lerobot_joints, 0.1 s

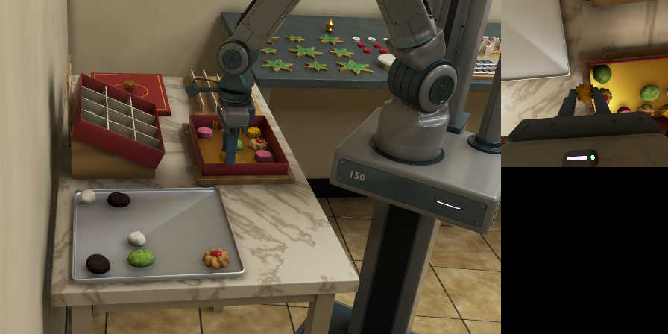R joints 32 28 -28 127 27 30 -29, 282 -323 60, 0 0 -100, -78 -63 -1, 32. Torso joints 566. Base. Camera 1488 283 755, -80 -37 -47, -46 88 10
{"j1.pos": 31.8, "j2.pos": 28.3, "j3.pos": -27.9, "j4.pos": 127.1, "j5.pos": 26.9, "j6.pos": 30.2, "j7.pos": -29.4, "grip.pos": 29, "t1.pos": 565.8, "forward.pos": 0.0, "left.pos": 0.0, "turn_left.pos": 0.0}

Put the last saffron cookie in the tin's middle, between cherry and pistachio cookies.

{"j1.pos": 37.7, "j2.pos": 27.1, "j3.pos": -29.3, "j4.pos": 129.7, "j5.pos": 27.4, "j6.pos": 29.2, "j7.pos": -37.5, "grip.pos": 27, "t1.pos": 565.3, "forward.pos": 0.0, "left.pos": 0.0, "turn_left.pos": 0.0}
